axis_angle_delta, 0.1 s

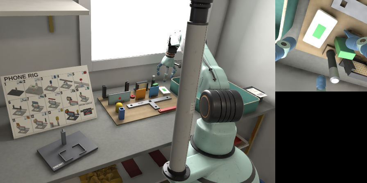R 652 -252 134, 7 3 -100, 12 99 4, 88, tips 0 -52 147, 45 26 146, -45 26 146. Base. Camera -467 620 772, 75 -45 -48, -47 -88 8

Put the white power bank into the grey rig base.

position: 0.0 0.3 -3.1; rotation: -0.68 0.18 0.71 0.7; gripper: 8.8; thumb: 0.0 0.1 0.0; index: 0.0 0.0 0.0; middle: 0.0 0.0 0.0
base: 0.0 0.0 0.0
